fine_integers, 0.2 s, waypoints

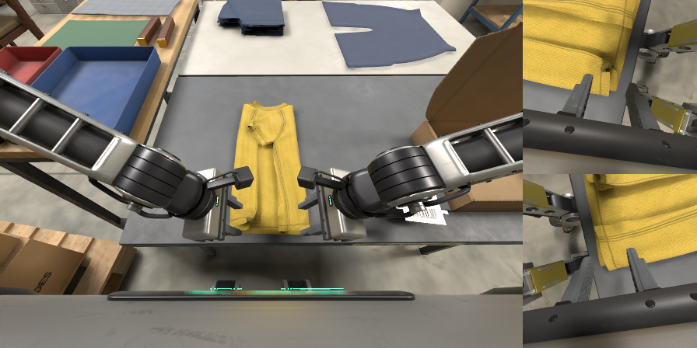R 254 -92 61, 8 38 -92, 100 0 9, 44. L 254 52 62, 8 -37 -92, -100 0 -9, 45. Base. Head 0 58. Camera 108 0 467, 53 0 -85, 0 -100 0
25385,-9171,6063,-20233,-20627,-4869,4404,25387,5239,6157,20316,-20621,4885,4483,0,0,0,-9,10139

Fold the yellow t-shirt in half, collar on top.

25343,-9095,4079,-20253,-20621,-4885,4404,25299,5119,4263,20313,-20616,4892,4483,-1,1,3,-10,10121
